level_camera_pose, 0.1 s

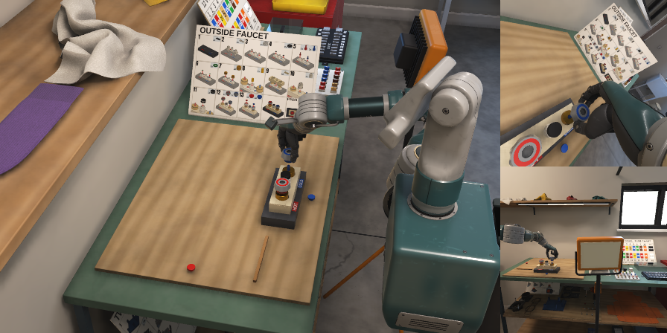R 107 1008 1392, 2 100 0, -31 0 95, 35, tips 15 21 124, 24 72 125, 6 71 125, -11 43 56, -22 42 51. Base. Camera 1152, 0 60 80, 100 0 0
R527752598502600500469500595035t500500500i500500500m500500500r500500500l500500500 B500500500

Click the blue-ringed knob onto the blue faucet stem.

R527752598502600500469500595021t500520495i499490498m500489497l501499501
